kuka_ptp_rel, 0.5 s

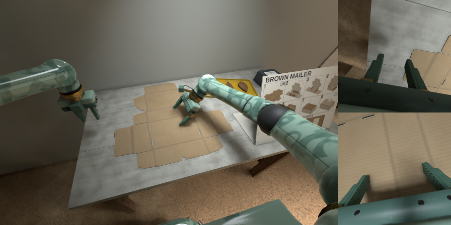R joints 64 30 -61 57 119 -83 -53, 587 -179 18, 1 57 -82, 100 -1 0, 110. L joints 98 32 -102 74 120 -93 70, 581 213 119, 0 0 -100, -1 -100 0, 44. Torso joints 300. Base. Head -14 49. Camera 156 -19 553, 64 -16 -75, -24 -97 0

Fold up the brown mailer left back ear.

R: PTP_REL {A1 1.68, A2 -2.02, A3 -3.36, A4 1.13, A5 -0.31, A6 2.01, A7 3.01}
L: PTP_REL {A1 0.17, A2 0.09, A3 -0.05, A4 0.44, A5 -0.01, A6 -0.04, A7 0.37}
